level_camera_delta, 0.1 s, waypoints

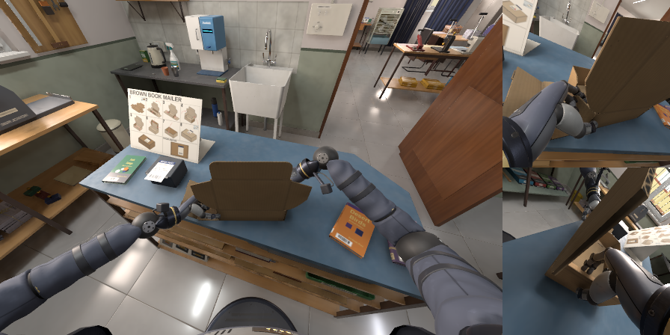R 108 536 368, -9 100 0, -100 -9 -1, 35, tips 15 22 124, 24 72 126, 7 72 125, -10 40 66, -21 39 60. L -119 539 318, 88 47 -2, -5 4 -100, 25, tips 16 -19 124, 17 -75 125, 7 -43 66, -10 -42 60, -22 -41 54. Base. Head 0 46. Camera 589, 0 72 70, 100 0 0

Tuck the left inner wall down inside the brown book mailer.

R501499501499500521498t500500500i500500500m500499499r500500500l501500499 L501505499499500499485t500498500i498504500m500499502r500500500l501501500 B500500500 E497499
